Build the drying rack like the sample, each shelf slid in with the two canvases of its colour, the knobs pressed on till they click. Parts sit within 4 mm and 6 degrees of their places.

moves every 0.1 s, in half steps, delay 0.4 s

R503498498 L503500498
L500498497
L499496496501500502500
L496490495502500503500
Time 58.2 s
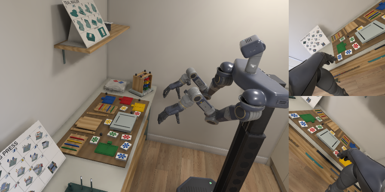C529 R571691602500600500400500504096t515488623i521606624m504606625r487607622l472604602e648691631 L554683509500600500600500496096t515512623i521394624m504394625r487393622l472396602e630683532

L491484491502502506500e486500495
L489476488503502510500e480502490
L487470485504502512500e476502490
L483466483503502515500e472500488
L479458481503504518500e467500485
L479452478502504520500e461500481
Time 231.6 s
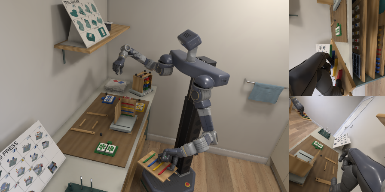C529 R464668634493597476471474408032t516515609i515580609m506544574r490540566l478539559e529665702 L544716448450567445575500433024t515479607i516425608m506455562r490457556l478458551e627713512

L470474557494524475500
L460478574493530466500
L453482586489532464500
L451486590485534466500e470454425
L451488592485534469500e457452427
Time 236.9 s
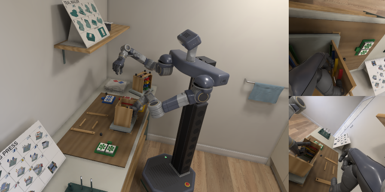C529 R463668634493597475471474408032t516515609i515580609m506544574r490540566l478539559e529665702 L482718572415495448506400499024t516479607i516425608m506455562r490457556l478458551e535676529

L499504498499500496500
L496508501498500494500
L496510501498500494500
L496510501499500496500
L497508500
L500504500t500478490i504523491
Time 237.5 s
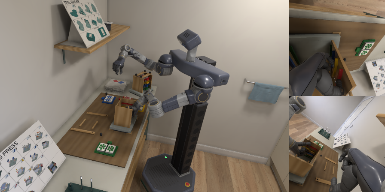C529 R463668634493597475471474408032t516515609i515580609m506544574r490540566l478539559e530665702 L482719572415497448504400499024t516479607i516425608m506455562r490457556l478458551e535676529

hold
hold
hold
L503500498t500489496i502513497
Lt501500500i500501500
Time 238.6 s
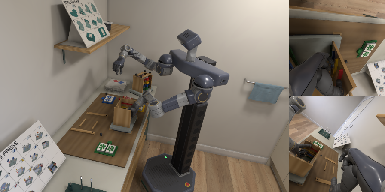C529 R463668634493597475471474408032t516515609i515580609m506544574r490540566l478539559e529665702 L480722572415499448501400500026t515480607i516424609m506455562r490457556l478458551e535677530

Lm500501507r500501504l501502504
Lt501500500m500500505l501501504
Li500496500r500500502l501501504
Lr500500502
Lm500500501r500500502
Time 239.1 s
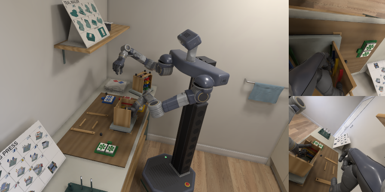C529 R464668634493597475471474408032t516515609i515580609m506544574r490540566l478539559e529665702 L481722572415499448501400500032t515486608i515421611m506457570r490460561l478460555e535677530

L507500500r500500502
L517498507i500496499r500500502l500500501
L528494514
L537490520i500502498
L547490518i500504498
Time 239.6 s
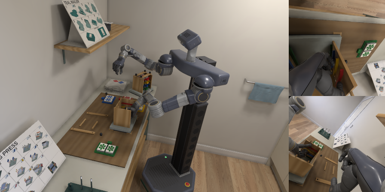C529 R464668634493597475471474408032t516515609i515580609m506544574r490540566l478539559e529665702 L481722572415499448501400500033t515486608i515420611m506457574r490460564l479461559e535677530

L556492506i500504499
L565492495
L572490490
L566490492e502506499
L552492494
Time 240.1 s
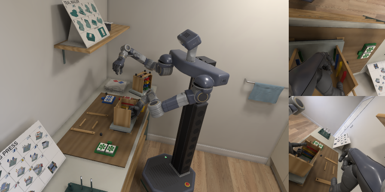C529 R463668634493597475471474408032t516515609i515580609m506544574r490540566l478539559e529665702 L490720576415499448501400500033t515486608i515420609m506457574r490460566l479461560e535678532

L533494498
hold
hold
hold
L503498498
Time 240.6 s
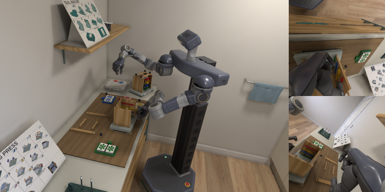C529 R464668634493597475471474408032t516515609i515580609m506544574r490540566l478539559e529666702 L505718575415499448501400500032t515486608i516421609m506457574r490460566l479461560e537680531

hold
Lt501501503i500497505m500500504
Lt502508511i502488513m499495523
Lt502517515i504480515m498471544
Lt499522511i505480509m498448543
Lt500517504i506491503m501446525
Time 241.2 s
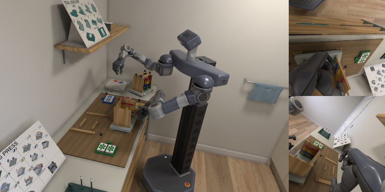C529 R463668634493597475471474408032t516515609i515580609m506544574r490540566l478539559e529665702 L506718575415499448501400500032t515486608i516421609m506457574r490460566l479461560e537681531

Lt498508500i505495500m503465506
Lt499503499m502484500
hold
hold
hold
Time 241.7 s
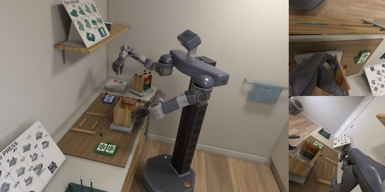C529 R463668634493597475471474408032t516515609i515580609m506544574r490540566l478539559e529665702 L506718574415499448501400500096t517510624i522396625m505403626r490460566l479461560e537681531

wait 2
L513490491510492500500t500489502i500506501m500506500
L525482477520484500500t500483502i500512501m500512500e504498478
L533476464530474500500t500485501m500512500e494472467
L537474456538466502500t499490500m500512500e491460460
L533478454544462503500t499491500i500506499m500512500e503476446
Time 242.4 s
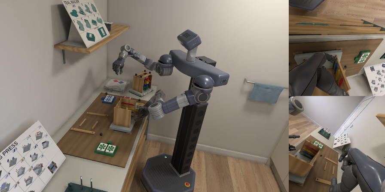C529 R463668634493597475471474408032t516515609i515580609m506544574r490540566l478539559e529665702 L506718575415499448501400500096t515512623i524396625m506394625r490460566l479461560e537681531

L525484452544462503500t500487500i500509500m500512500e511480440
L518492453545460504500i500510500m500512500e511466433
L510498453544460505500t500493500i500510500m500507500e514456431
L500502456544460505500t500498500i500509500m500505500e523460426
L493506456544460505500t500498500m500504500e538482423
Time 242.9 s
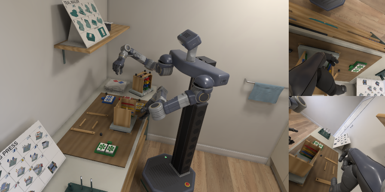C529 R463668634493597475471474408032t516515609i515580609m506544574r490540566l478539559e529665702 L515713564430517430506405471067t515492625i524410626m506412625r490460566l479461560e537676520

L484510457544460505500t500496499i500502499m500503499l500500499
L477514458543460508500t500499500i500501500m500501500l500499500
L467516457541460509500
L459520461541460509500t500502500
L450524462541458509500l501500500e566552472
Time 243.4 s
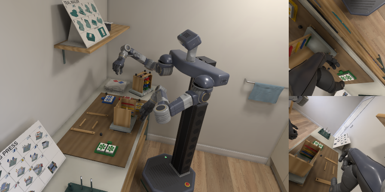C529 R463668634493597475471474408032t516515609i515580609m506544574r490540566l478539559e529666702 L517714552457546422527424440042t515482625i524425626m506424626r490460566l479461560e543667501

L441526463540458511500
L434528464538458512500
L427530464539458513500
L417532467539458513500
L410534469539458513500
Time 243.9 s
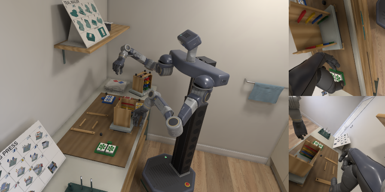C529 R464668634493597475471474408032t516515609i515580609m506544574r490540566l478539559e529665702 L505721540483576437561457433041t515481625i524426626m506425625r490460566l479460560e564681486

L406536472537458513500e492526526
L402538475534460513500e480516530
L409536480529464513500e474512532
L421532486525470511500
L447530492516480508500
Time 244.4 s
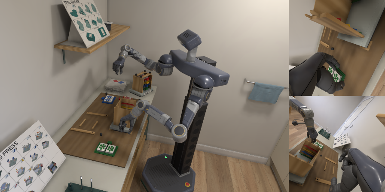C529 R464668634493597475471474408032t516515609i515580609m506544574r490540566l478539559e529665702 L486730533494592461586484451041t515481624i524426626m506425626r490460566l479461560e569690489

L472528496509490506500
L490518500502496503500
hold
hold
hold
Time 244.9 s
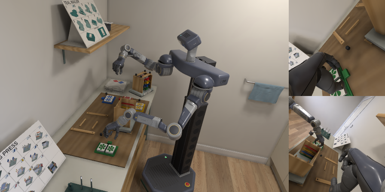C529 R463668634493597475471474408032t516515609i515580609m506544574r490540566l478539559e530666702 L463740528495599484598502478041t515481624i524426626m506425626r490460566l479461560e563693497

hold
hold
L501498502
hold
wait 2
L503514500
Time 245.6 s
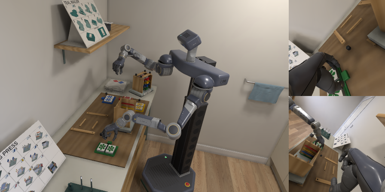C529 R463668634493597475471474408032t516515609i515580609m506544574r490540566l478539559e530666702 L462742528494599485598503480041t515481624i524426626m506425626r490460566l479461560e562694498

L503530500503500500500
L503534500
L503526500t500495500i500506500m500505500
L504518499i500507500
L503512500t500495500i500507500m500506500
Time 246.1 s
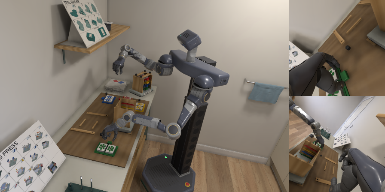C529 R464668634493597475471474408032t516515609i515580609m506544574r490540566l478539559e530666702 L462744529494599485598503480041t515481624i524426626m506425626r490460566l479461560e562694498

Lt500495500i500507500m500506500
Lt500496500i500507500m500505500
L503500498t500501500i500502499m500506500
Lt501491498i499506498m500504498
Lt502475493i498513496m500509496r500500498l500500498
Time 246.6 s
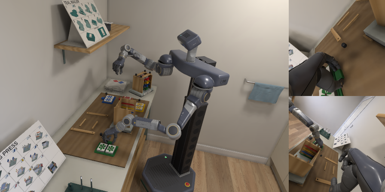C529 R463668634493597475471474408032t516515609i515580609m506544574r490540566l478539559e530666702 L462750529494599486598503480029t515476625i524433626m506431626r490460566l479461560e563696500

Lt504462485i497519493m499515492r500500497
Lt505460483i497521492m499517492r500500497l500500497
Lt505460483i497522492m499518492r500500497
Lr500500497l501500498
L503496500r500500497l501499498
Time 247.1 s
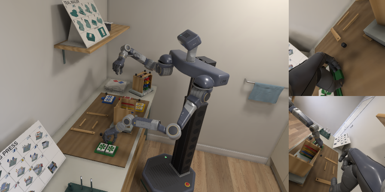C529 R464668634493597475471474408032t516515609i515580609m506544574r490540566l478539559e529666702 L462751529494599486598503480024t515475624i524436626m506435625r490460564l479460558e563696500

L503486500r500500497l501499498
L502472499l500500498
L502458499r500499497l500500498
L503452500e491480487
L503466500l500499498
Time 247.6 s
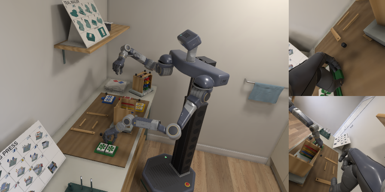C529 R463668634493597475471474408032t516515609i515580609m506544574r490540566l478539559e529666702 L462750529494599486598503480024t515474624i524436626m507435625r490460560l479460555e563696500

hold
Lr499499499
hold
L504496499498502501500
L521492502498506501500r500498499l500499499
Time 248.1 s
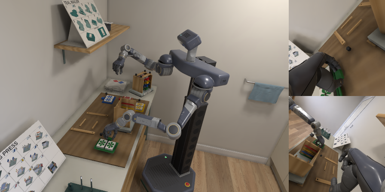C529 R464668634493597475471474408032t516515609i515580609m506544574r490540566l478539559e530665702 L462742529494599486598503480024t515474624i524436626m507435625r490459557l479459552e562693498

L544488505500510500500
L571490510500516500500
L593494512498522501500
L603496516498526501500e582526477
L606496520498528501500e585520480
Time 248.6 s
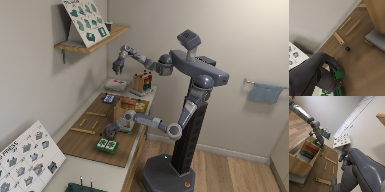C529 R463668634493597475471474408032t516515609i515580609m506544574r490540566l478539559e530665702 L464741529493599486597504477024t514474624i524436626m507435625r490457556l478458551e563694497

L606496524500530500500e585518485
L608496526500532500500t507461482e583512489
L607498528497534500500e581502486
L604498531497536500500e574492483
L603496536498540501500e568482478
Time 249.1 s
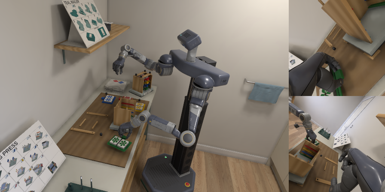C529 R464668634493597475471474408032t516515609i515580609m506544574r490540566l478539559e530665702 L489739534488598487590505456024t514474624i524436626m507435625r490457555l478458551e584701492

L601496540498542501500
L593496546497544500500
L584496550497548500500
L572496554500548500500
L557496558500548500500
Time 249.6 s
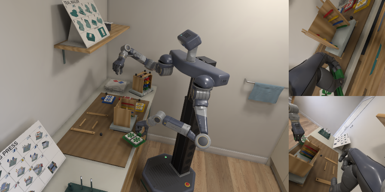C529 R464668634493597475471474408032t516515609i515580609m506544574r490540566l478539559e529666702 L519738544482598491567506426024t516474624i524435626m507435625r490457555l478458551e609699487

L539496561498548501500t504462483
L524494564498548501500
L509494567498548501500
L497496567500546503500
L483498565500542503500
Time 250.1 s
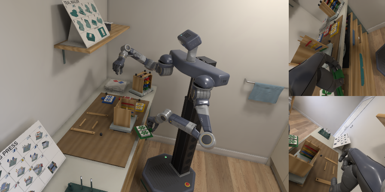C529 R464668634493597475471474408032t516515609i515580609m506544574r490540566l478539559e529666702 L535737558479598497532505405024t516474624i524435626m507435625r490457555l478458551e609693481

L474500556500534503500
L471506538500522503500
L474510519
L486508508501502502500
hold
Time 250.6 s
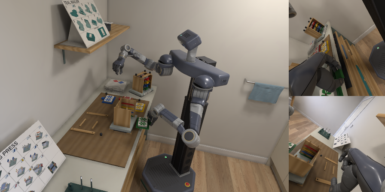C529 R463668634493597476471474408032t516515609i515580609m506544574r490540566l478539559e529665702 L534736576478597505490503401024t516474624i524436626m507435625r490457555l478458551e586693483

hold
hold
hold
hold
hold
